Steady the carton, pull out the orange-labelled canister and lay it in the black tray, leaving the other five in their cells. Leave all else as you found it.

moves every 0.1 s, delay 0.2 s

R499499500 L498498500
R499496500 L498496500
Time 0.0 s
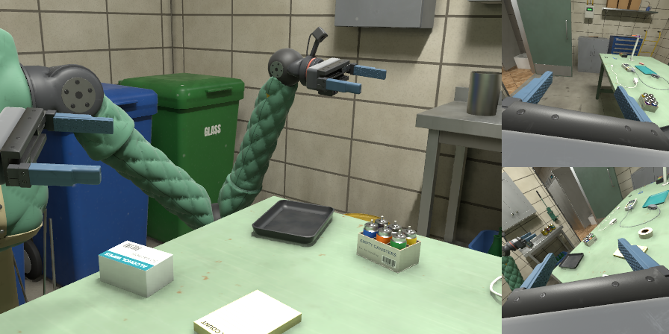C517 R456541399599507513511527404110e320613336 L566532513579507439438516423110e479640580

R498490500e500493501 L499490500e500492499
R498483500e499485501 L499483500e499485499
R498477500e500479500 L498476501e500479499
R498473501e503476499 L498472501e504476500
R499473500e503476499 L499472500e504475500
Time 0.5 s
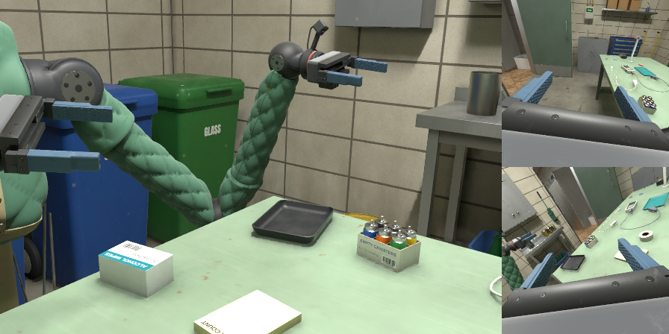C517 R456536399599507513511527404110e320610336 L566527513579507439438516423110e479637580

R499476500e501478500 L499475500e501478500
R499477500e501479500 L498476500e500479499
R498478500e500480501 L498478500e499480499
R498478500e500480501 L498478500e499480499
R498478500e500480501 L498477500e500480499
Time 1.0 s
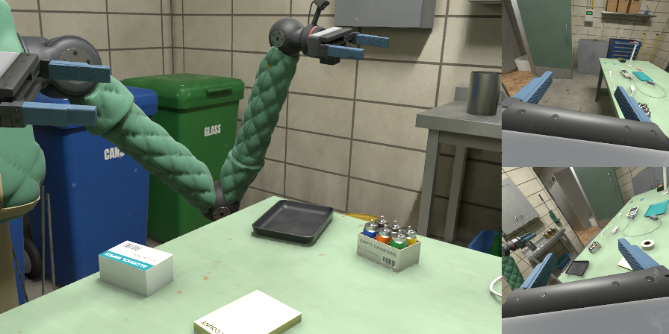C517 R457523399599507513511527404110e321597336 L566514513579507439438517423110e480624580

R499479500e500481501 L498478500e499480499
R499484500e497485503 L499484500e495484498
Re498493503 L499492500
R498497501
hold
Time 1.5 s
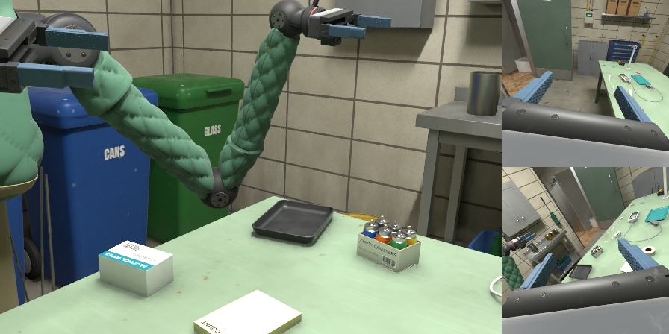C517 R457513399599507513511527404110e320586336 L566505513579507439438516423110e479613580

R499497500
L498497501
hold
R501500501499500501500 L497500497501503500500
R506503502499500503500 L497503491502507500500
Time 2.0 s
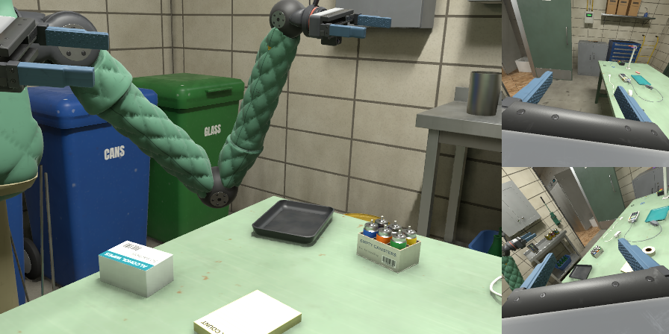C517 R457513399599507513511527404110e320586336 L566505513579507439438516423110e479613580

R516507504498500506500 L498509483504511501500
R524511507497500508500 L498515474506515502500
R531513509497499509500 L499520467506518502500
R536515510497499510500e539488502 L499523462506519502500
R537515510497500510500e542489505 L499523461506518502500
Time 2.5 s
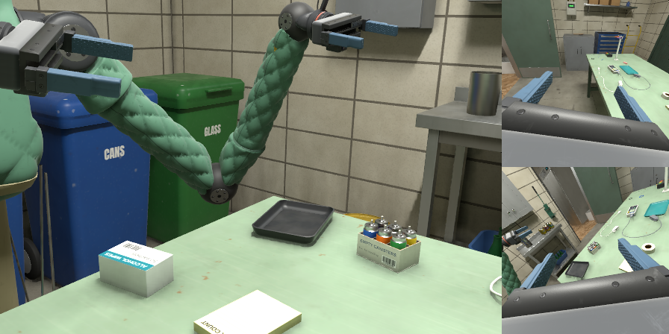C517 R465518401598517513508525403110e327582335 L566510504565514426425520437110e479611583

R538514511496500510495e542488506 L499523461506518502500
R538512511496500509500 L499522461506518501500
R537513511497500509489 L499522461506518501500
R537513511497500509500 L499522461507518502500e518488491
R537512511497500509494 L499522462507518502500e520488487
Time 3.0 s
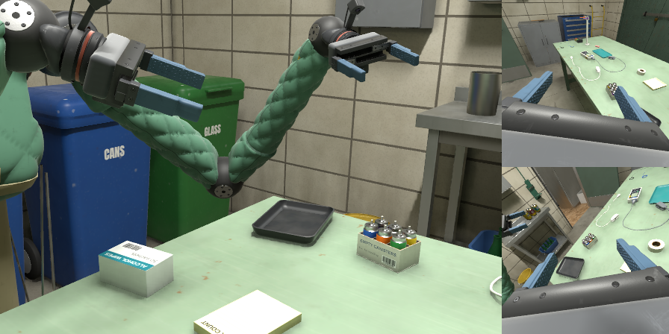C517 R487526407593535512505520402099e349575337 L566524483537524410408523468110e483607584

R537513511497500509500 L500522462506518502500
R537513511497499510494e539485514 L500522463506518502500
R537513511496499510500e538486516 L499522464506517502500
R537514510496500509494 L498523463506517501500
R536514510497500509500 L497522465506517501500
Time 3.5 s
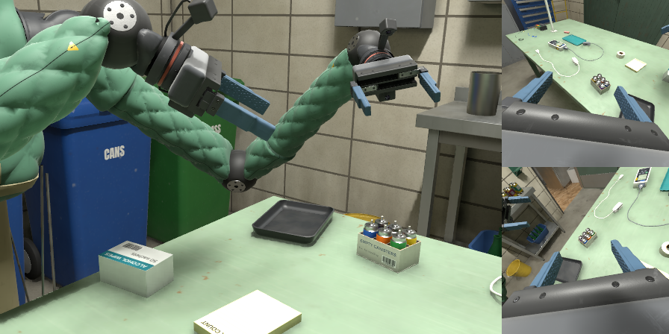C517 R509535413585552510503515401087e369566342 L567538462505537407402521503110e493600578

R536514510497500509494 L497523465507518502500e521490467
R536516509497500509500 L497524466507518502500
R535518508497500509495 L495525466506517502500
R534519508496500509500 L493525468506517501500
R533521508496500509494 L491527469506518501500
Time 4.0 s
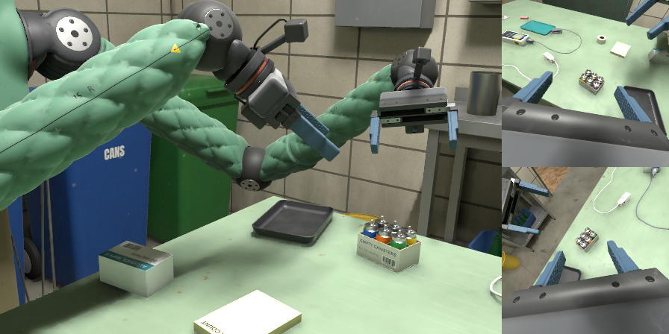C517 R530544417574567507501509400070e388557352 L566552443473547416408515537110e503594564

R527521506497500509500 L489524475506517502500
R521520505497500509496 L488522480506517502500e509495464
R516518503497500509500 L487519485507517501500e510491468
R511515501497499508500 L487514491507517501500e514481481
R506511500497499507500 L490509496505514501500e514478490
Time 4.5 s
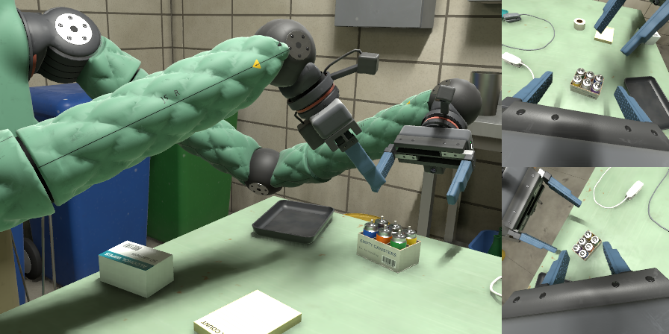C517 R546557421561579503500503400060e404550363 L562567429446554435425506566110e510590547

R502505501498500504500 L494504499503508501500e509485494
R500501500 L496501500502504500500e505492494
hold
R498498500500500500500 L498498500500500500500
hold
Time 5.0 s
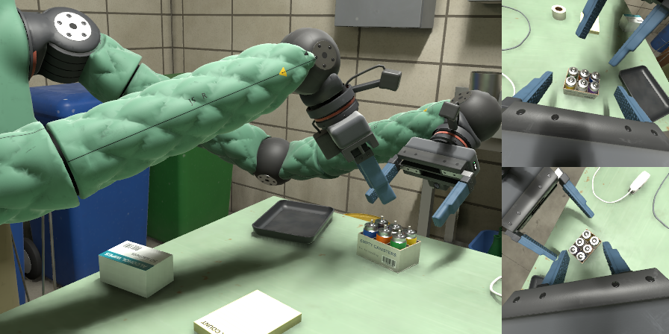C517 R549562421554584501501500400060e409547368 L558571427435557450439500579110e515582544

L499498500
hold
hold
R498496500 L498496500
hold
R498497501
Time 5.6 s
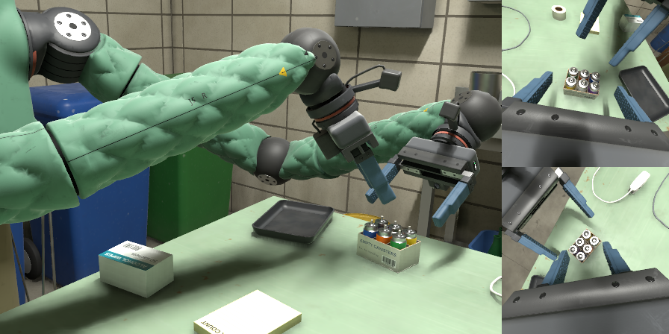C517 R549562421554584501501500400060e409547368 L558571427435557449438500579110e515582543

hold
hold
R501501500500500500489 L496504498e502496500
R503503500500500500478 L493510496e503493505
R506508500 L491517495e500500502
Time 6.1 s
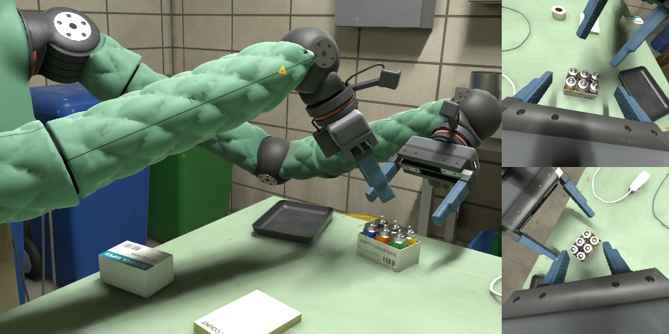C517 R549561421554584501501500400060e409547368 L558571427435557449438500579110e515582543

R507511500500500500477 L489521492500500499492
R506513500 L489522491
R504511500500500500489 L491518493500500500483
R501508500 L493513496
R499504501 L495506497
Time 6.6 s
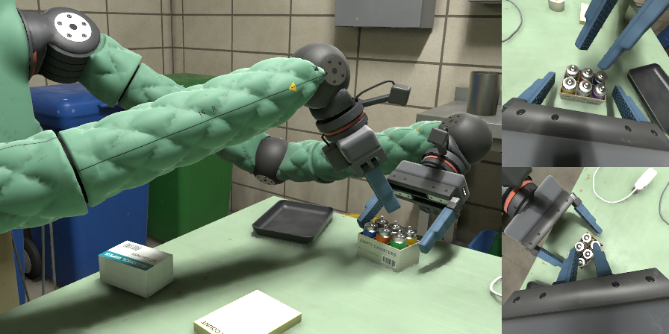C517 R553567421553585501501500400017e410549370 L553581423435557450439500579093e514583547

L497501499
hold
L499499500500500500479
hold
L499498500
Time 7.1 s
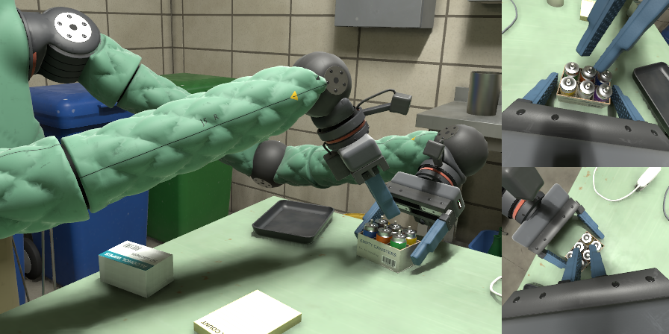C517 R553569421553585501501500400016e410550371 L552585422435557450439500579083e513585547

hold
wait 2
R499502500
R499505500
R498507500
R498506499
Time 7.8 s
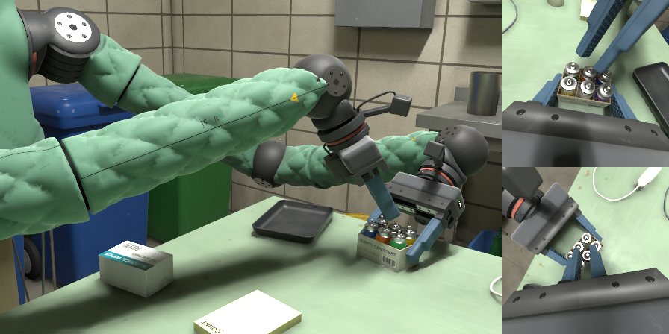C517 R553571421553585501501500400016e410550371 L552585422435557450439500579076e513585546

R499505499
R499502500
R498500501
R498499501500500500484
hold
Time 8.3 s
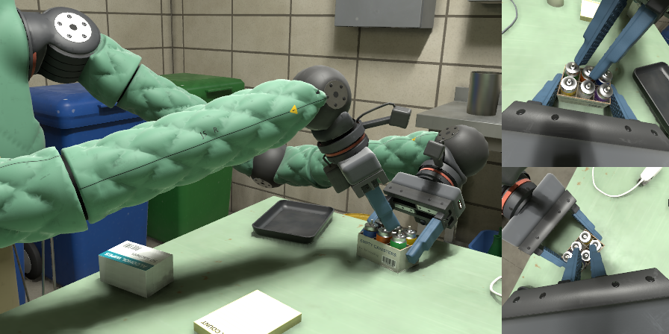C517 R553574421553585501501500400016e410552371 L552585422435557450439500579076e513585546

hold
hold
hold
R499496500
R499493500
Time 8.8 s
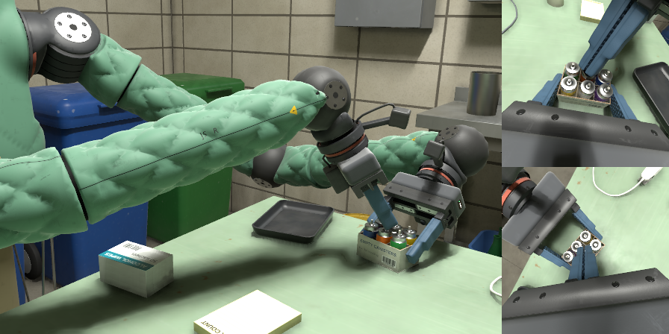C517 R553574421553585501501500400001e410552371 L552585422435557450439500579076e513585546

R498488500
R498484500
R499480500
R499477500
R498476500
